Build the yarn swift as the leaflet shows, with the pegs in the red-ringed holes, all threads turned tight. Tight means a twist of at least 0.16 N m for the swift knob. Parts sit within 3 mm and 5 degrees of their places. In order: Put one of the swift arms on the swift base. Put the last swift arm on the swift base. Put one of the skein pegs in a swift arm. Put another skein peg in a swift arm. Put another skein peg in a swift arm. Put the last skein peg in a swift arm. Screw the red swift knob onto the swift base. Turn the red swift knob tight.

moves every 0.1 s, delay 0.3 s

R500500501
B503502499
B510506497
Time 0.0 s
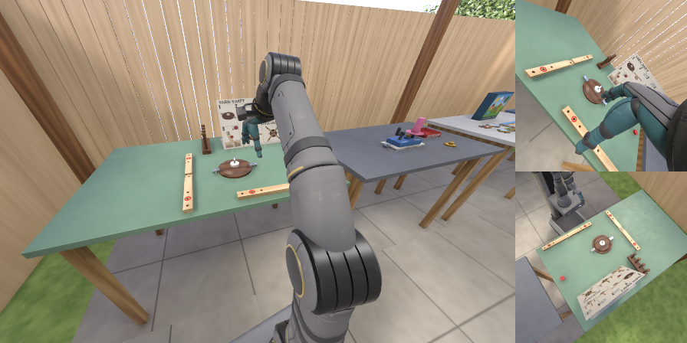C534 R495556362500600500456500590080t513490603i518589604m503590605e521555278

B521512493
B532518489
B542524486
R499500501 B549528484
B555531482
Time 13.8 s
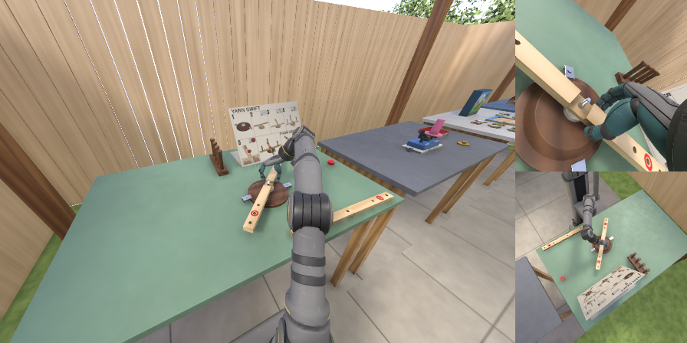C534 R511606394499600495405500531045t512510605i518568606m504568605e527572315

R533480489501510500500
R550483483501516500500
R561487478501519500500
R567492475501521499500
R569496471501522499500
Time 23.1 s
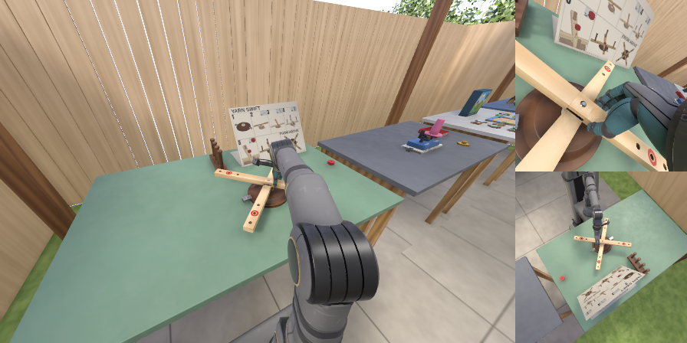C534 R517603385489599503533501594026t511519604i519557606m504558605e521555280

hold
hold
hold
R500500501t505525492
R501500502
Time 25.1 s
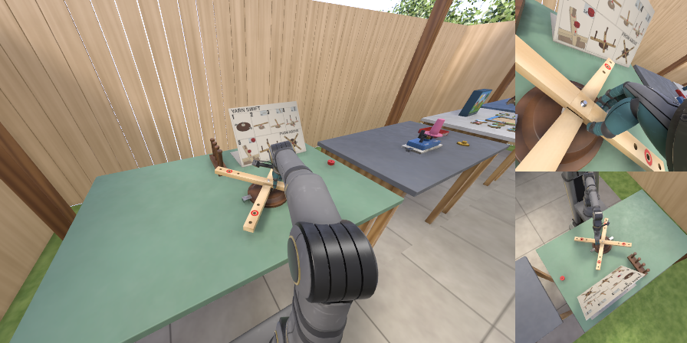C534 R517605386489599503534501594026t512519604i519557606m504558605e521556280

hold
hold
hold
R499500500500499500500t505525491i498483494
R498500500
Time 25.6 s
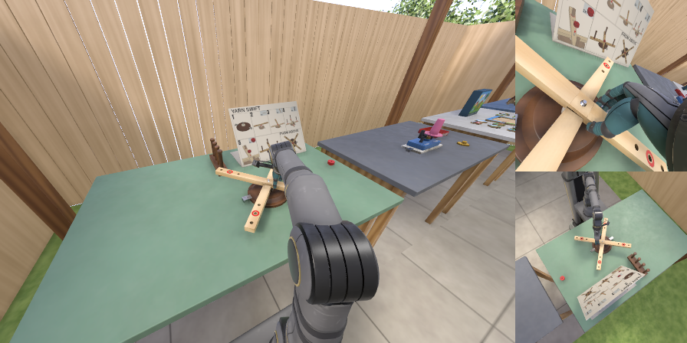C534 R517605385489599503535501594026t513519604i519557606m504558605e521555280

hold
R499500500500499500500
R500500502500498500500
R500500504500497500500
hold
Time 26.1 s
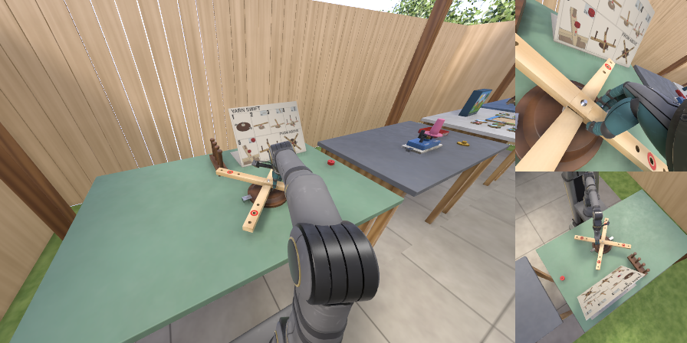C534 R517605385489599503534501594026t513519604i519557606m503558605e521555280

R500500502500499500500
hold
hold
hold
R499500501500501500500
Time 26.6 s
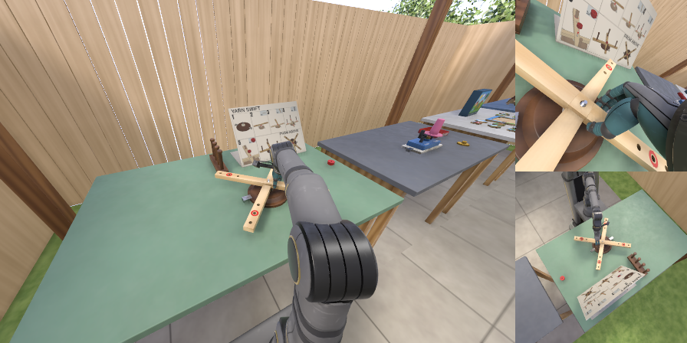C534 R517605386489599503532501595026t513519604i519557605m503558605e521556280

R499501500500502499500
R500503500499503497500
R499505500498503495500
R499506500497503494500
hold
hold
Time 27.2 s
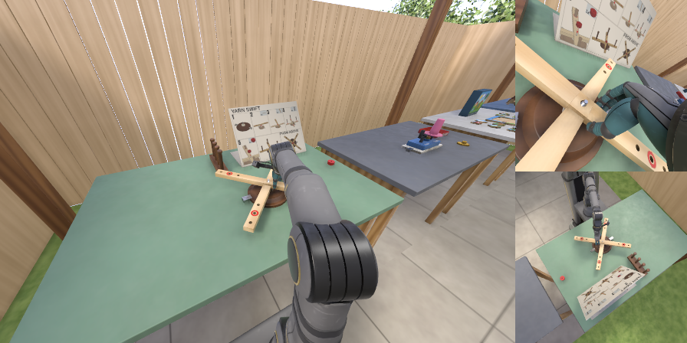C534 R517606385490599503533501594026t513519604i519557605m503558605e521556280

R500501501
hold
hold
Rt502513498i499491498m500496499
R500500501t500501500i500500501m500500501
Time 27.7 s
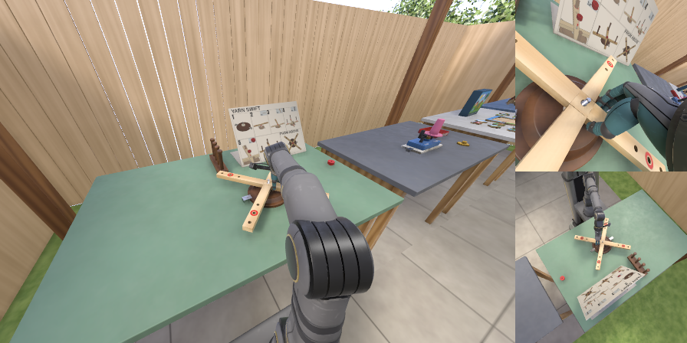C534 R517607385495600501535501594026t513519604i519557605m503558605e521556282

R500499501t500499500i500501500m500501500
Rt500499500i500502500m500502500
R500499500t500499499i500502499m500502499
Rt500498500i500503500m500503500
R500499500t500494500i500508500m500507500
Rt500496500i499507500m500506500
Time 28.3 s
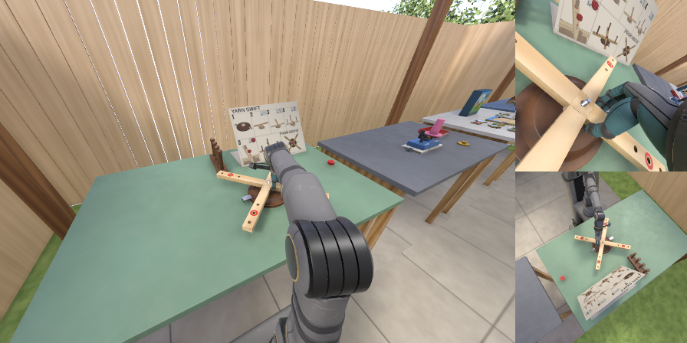C534 R517607385495600501536501593031t513516604i519559606m503560605e521556282

Rt500498500
hold
hold
R500497501
R500493501e500493500
R500487501e500487500
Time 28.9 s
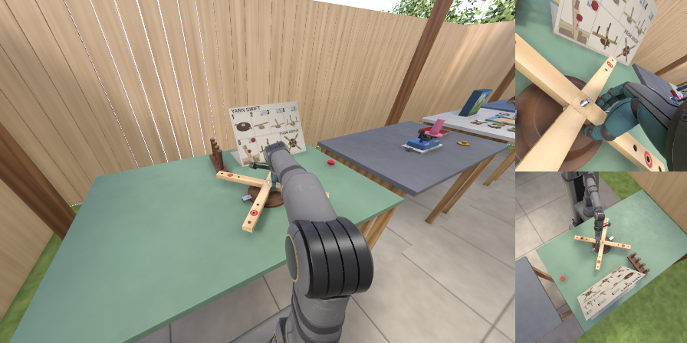C534 R517607385495600501536501593043t513512604i518567606m503567605e521556282

R500481500e500480500
R500476500e500475500
R500470500e500472499
R501464500e500470500
R500465501e500470500
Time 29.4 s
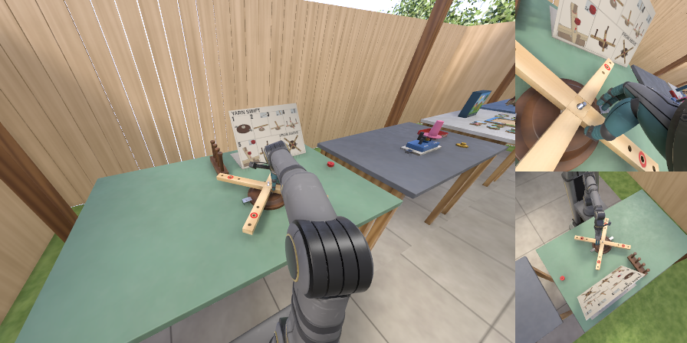C534 R517606385495600501536501593043t513512604i518567606m503567605e521557282

R500466501e500470500
R500469501e500470500
R500471501e500470500
R500471500e500470500
R500470500e500470500
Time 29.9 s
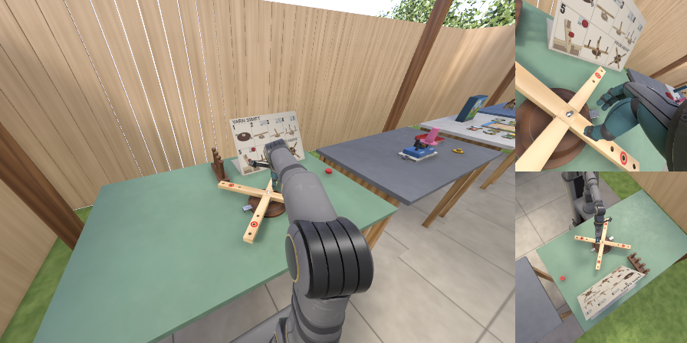C534 R517605385495600500536501593043t513512604i518567606m503567605e521557282

R500470500e500470500
R501469501e500470500
R500471501e500470500
R500470501e500470500
R500471500e500470500
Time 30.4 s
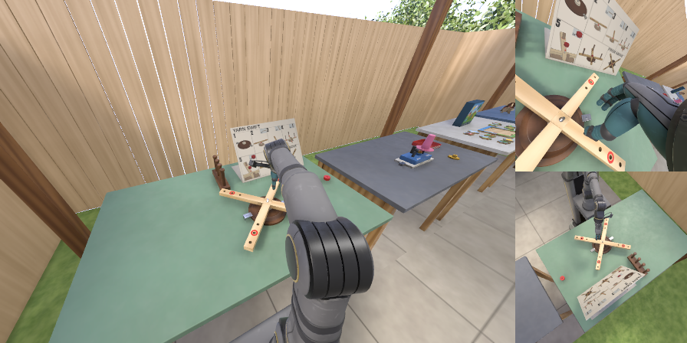C534 R517605385495600500536501593043t513512604i518567606m503567605e521557282

R500470500e500470500
R500470500e500470500
R500469501e500470500
R500470501e500470500
R501471501e500470500
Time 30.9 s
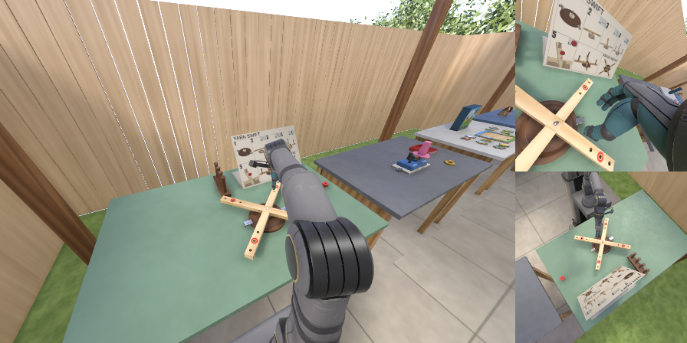C534 R517605385495600500536501593043t513512604i518567606m503567605e521557282

R500471501e500470500
R500471500e500470500
R500470500e500470500
R500470500e500470500
R500471501e500470500
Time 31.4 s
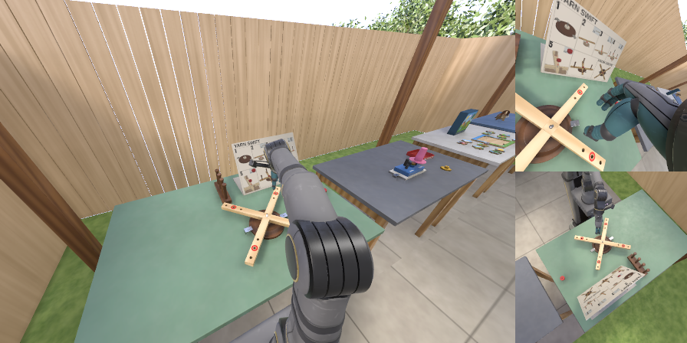C534 R517605385495600500536501593043t513512604i518567606m503567605e521557282

R500474501e500470500
R500478501e500472500
R501484501e500479500
R501490500500500499500
hold
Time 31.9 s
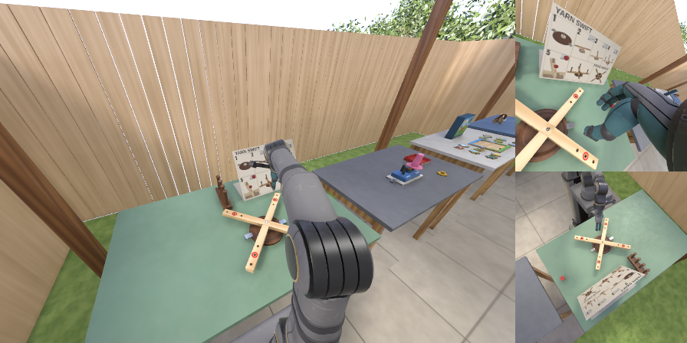C534 R517606385495600501536501593043t513512604i518567606m503567605e521557282

R500498500
hold
hold
B502502500
B508507500
B517515500
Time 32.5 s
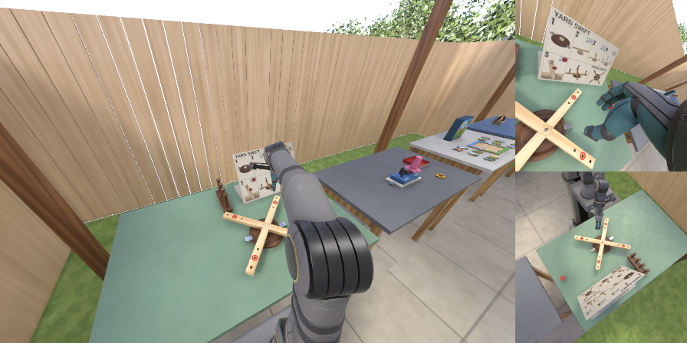C534 R517607385496600501536501593043t513512604i518567606m503567605e521556282

B527524500
B536532500
B543538500
B548542500
B550545500
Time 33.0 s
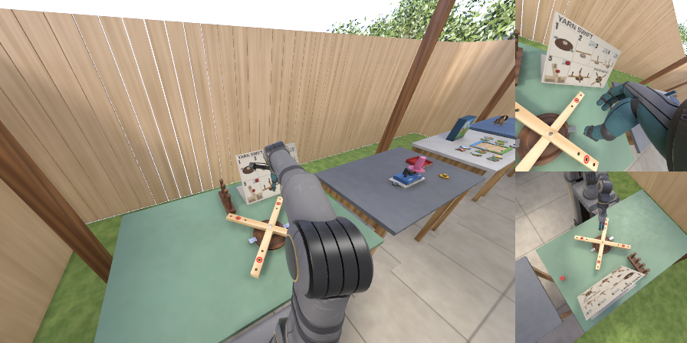C534 R517607385496600501536501593043t513512604i518567606m503567605e520556282

B551546500
B550545500
B548541500
B542536500
B535530500
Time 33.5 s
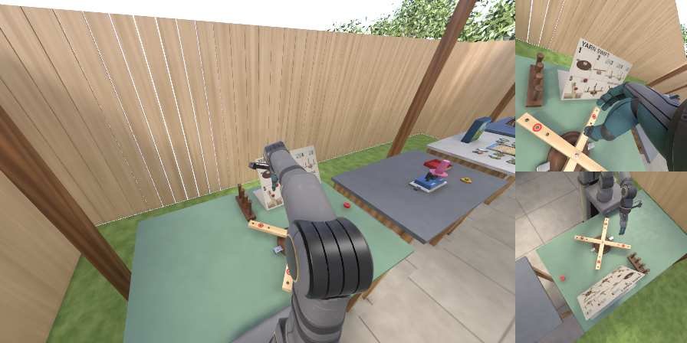C534 R517607385496600501536501593043t513512604i518567606m503567605e521556282

B526524500
B517515500
hold
hold
hold
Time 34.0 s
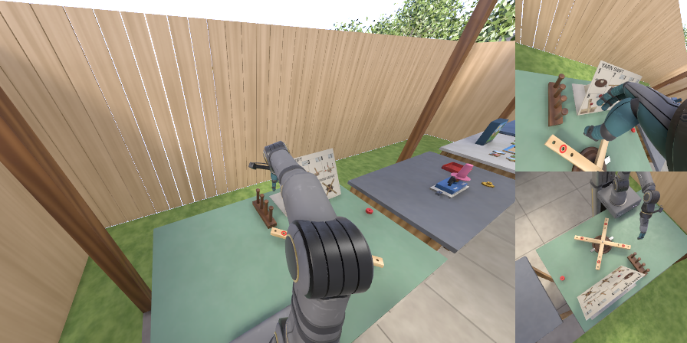C534 R517607385496600501536501593043t513512604i518567606m503567605e521556281

hold
hold
hold
hold
R500511504500502500500t500497500i500503500m500503500
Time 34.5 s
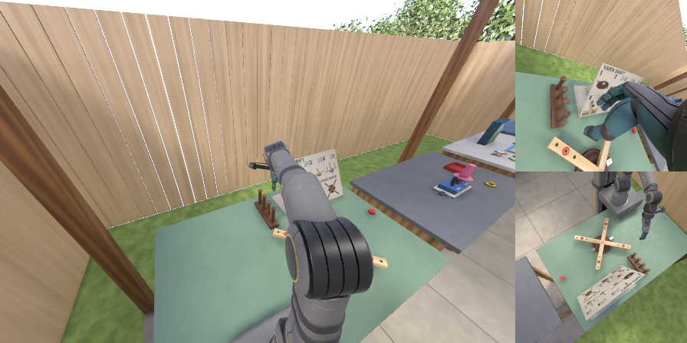C534 R517607385496600501536501593043t513512604i518567606m503567605e521556282

R500523509500503500500
R501541515500506499500t500498500i500502500
R501554520500508499500
R502564523499510498500
R501569524499511498500
R502570524499511498500
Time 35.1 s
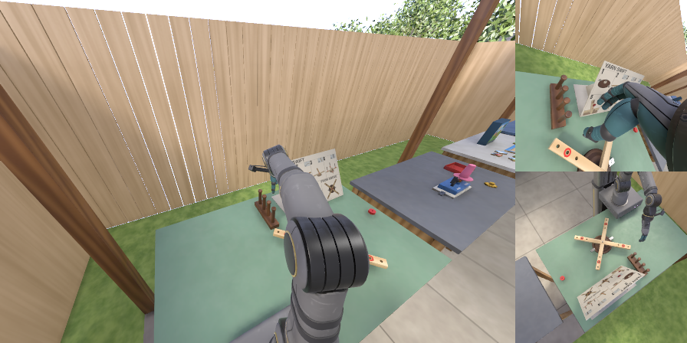C534 R517612387496600501538501592047t513509604i518570606m503569605e521556284

R501568523500510499500
R501559520500508499500
R501547516500506499500
R501530511
hold
